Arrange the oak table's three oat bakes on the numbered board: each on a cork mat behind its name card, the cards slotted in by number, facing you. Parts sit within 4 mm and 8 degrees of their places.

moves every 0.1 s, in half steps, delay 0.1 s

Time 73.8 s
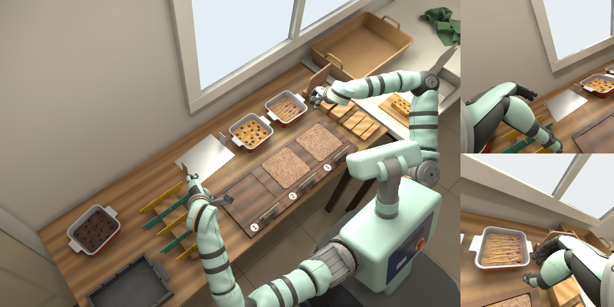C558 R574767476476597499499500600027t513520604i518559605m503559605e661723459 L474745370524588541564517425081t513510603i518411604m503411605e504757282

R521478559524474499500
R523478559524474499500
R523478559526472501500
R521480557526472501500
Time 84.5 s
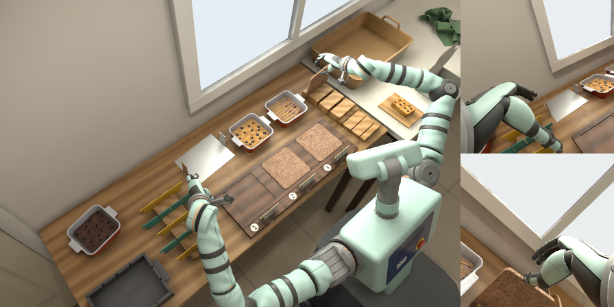C558 R584756513468590530445456571027t512520605i518559606m503560605e683735461 L475745370524588541564518425081t513510603i518411604m503411605e504757282

R516512522510494499500
R507506509504498500500
R504500502
hold
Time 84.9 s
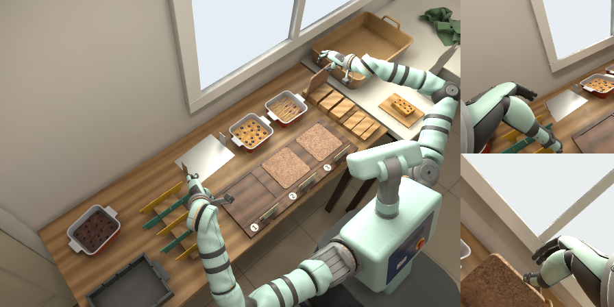C558 R588759520466587536441450563027t512520605i518559606m503560605e686737461 L475745371524588541564517425081t513510603i518411604m503411605e504757282

hold
R502512498
R504528498500498500500t500503500i500497500m500497500
R504534498t501505499i500497499m500499499
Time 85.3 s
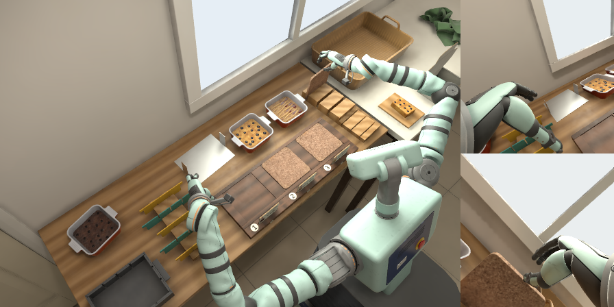C558 R588759520466587536441450563027t512520605i518559606m503560605e686738461 L475745370524588541564517425081t513510603i518411604m503411605e504757282

R502532498t501511497i500493498m500497499
R502526498t500502500i500498500m500499500
R502520498t500505499i500496500m500498500
R502510498t501509497i500494498m500496499
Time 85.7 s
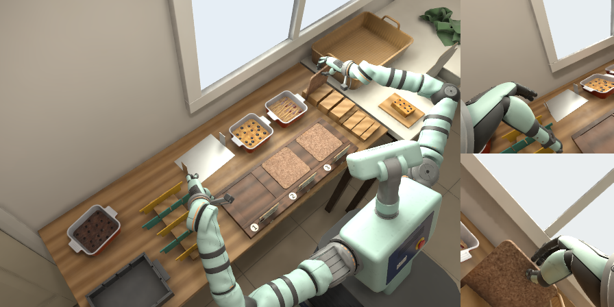C558 R588768520465587536440450563015t513527603i518554604m503557605e687740461 L475745371524588541564517425081t513510603i518411604m503411605e504757282

Rt500496501i500502501m500499501
Ri500504501
Rt499493502m500499501
Ri500501500m500495500
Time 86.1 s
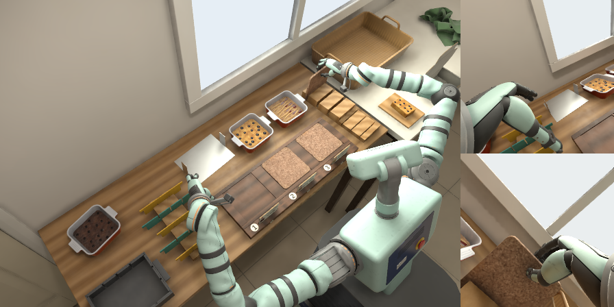C558 R588769520465587536440450563013t513528603i518553605m503555605e687741461 L475745371524588541564517425081t513510603i518411604m503411605e504757282

Rm500494500
Rm500494500
Rm500494500
Rm500494500
